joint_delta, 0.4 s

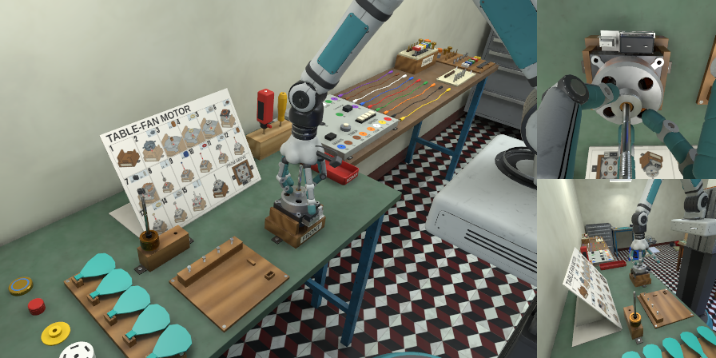R joints -13 36 115 -1 29 -22, 518 105 142, 0 -1 -100, 81 59 0, 35, tips 0 -25 147, 110 -36 132, 15 20 146, -16 21 147, -108 -35 134. Torso joints 798. Base. Camera 4 819 761, 54 -62 -57, -74 -68 4

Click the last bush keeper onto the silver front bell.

R502498497508507491498t500502500i503499498m500499500r502498499l495499495
